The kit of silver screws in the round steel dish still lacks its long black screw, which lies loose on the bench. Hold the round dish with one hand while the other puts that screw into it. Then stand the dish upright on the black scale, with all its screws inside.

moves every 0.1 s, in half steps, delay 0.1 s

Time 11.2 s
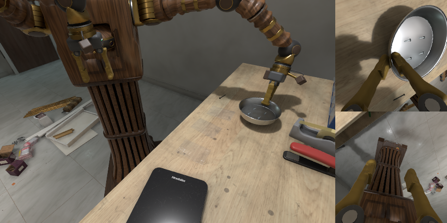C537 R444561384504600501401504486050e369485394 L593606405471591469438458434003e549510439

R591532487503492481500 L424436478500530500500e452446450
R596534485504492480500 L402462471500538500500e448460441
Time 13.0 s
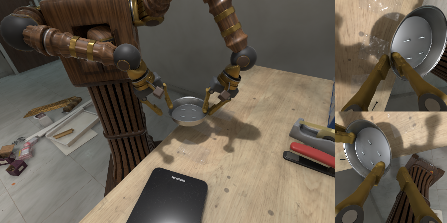C537 R492589378540591513413542473027e398521391 L529599384458591504409458506003e515488415

hold
hold
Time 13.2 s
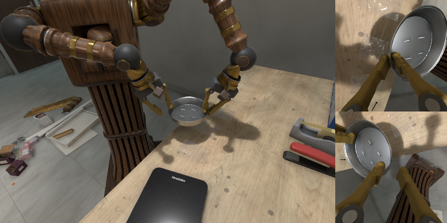C537 R492589378540591513413542473027e398521391 L529599384458591503410458506003e515488416

hold
hold
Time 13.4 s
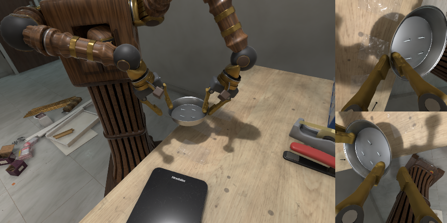C537 R492589378540591513413542473027e398521391 L529599384458590503410457506003e515488416

R496496507 L502498505
hold
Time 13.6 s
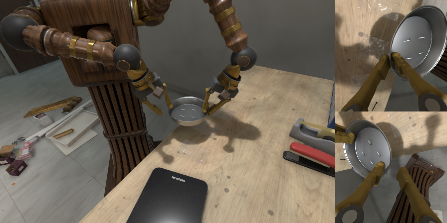C537 R492589378540591513413542473027e398521391 L529599384458590503410457506003e515488416

hold
hold
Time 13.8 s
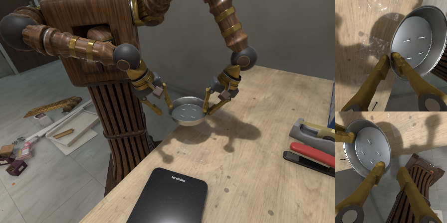C537 R492589379540591513413542473027e398521391 L529599384458590503410457506003e515488416

R498496504
hold
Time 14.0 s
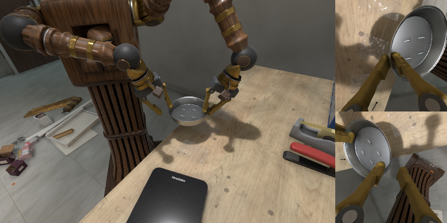C537 R492589379540591513413542473027e398521391 L529599384458591503410457506003e515488416

hold
R503508506 L500496500
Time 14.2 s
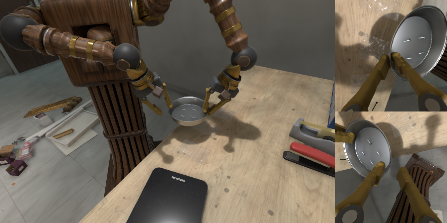C537 R492589379540591513413542473027e398521391 L529599384458591503410457506003e515488416

R510518507498500499500 L498496499501500503500
R513532509 L499498497
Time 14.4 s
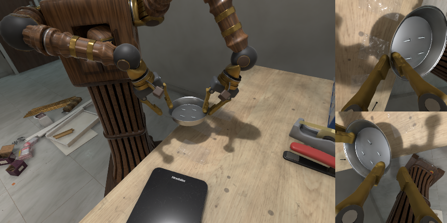C537 R493590379540591513413542473027e399522391 L529599384457590503410457506003e515488416

R518540509 L499498497502500505500
R517540511
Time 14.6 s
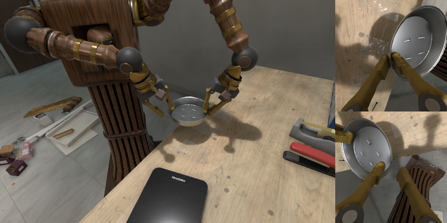C537 R494594379540591513413542473027e400524392 L529599383457590504410456505003e515489415

R514534512
R507522508
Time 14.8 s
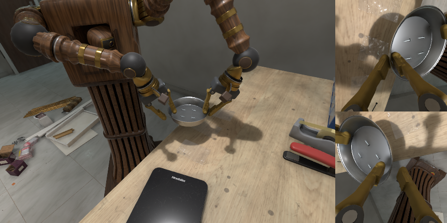C537 R496597380540591513413542473027e402527393 L529599383455589504411455505003e516490415

L498498504
hold
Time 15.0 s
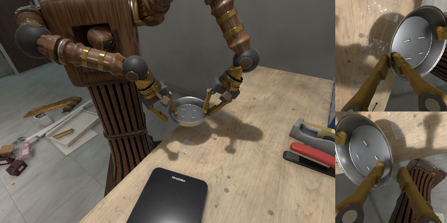C537 R497598380540591513413542473027e403528393 L529599383455589504411455505003e516490415

hold
hold
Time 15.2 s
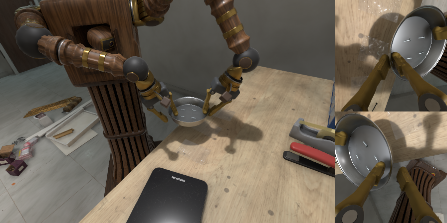C537 R497599380540591513413542473027e403528393 L529599383455589504411455505003e516490415

R497496505500500500474
hold
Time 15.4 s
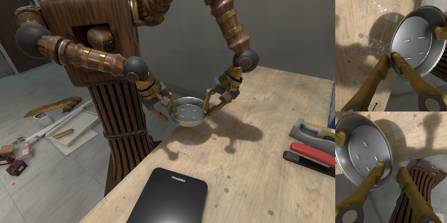C537 R497599380540591513413542473026e403528393 L529599383455589504411455505003e516490415

hold
hold
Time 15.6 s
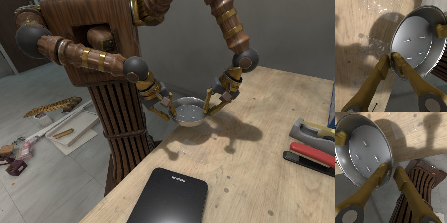C537 R497598380540591513414542473005e403528393 L528599383455589504411455505003e516490415

hold
hold
